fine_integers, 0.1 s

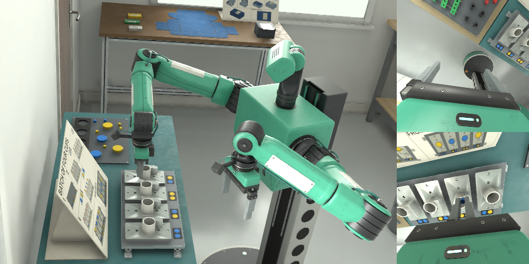R 557 -99 123, -1 0 -100, -33 -94 1, 11. L 474 381 336, 0 0 -100, 0 -100 0, 110. Camera 1174 1302 1228, -44 -74 -51, -89 45 12
55722,-9885,12307,30916,-5226,-118,1109,47422,38050,33607,-31408,-14,29,11000

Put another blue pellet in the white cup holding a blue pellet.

56881,-4700,12921,30984,-5228,-68,7,47415,38048,33630,-31407,-11,9,11000
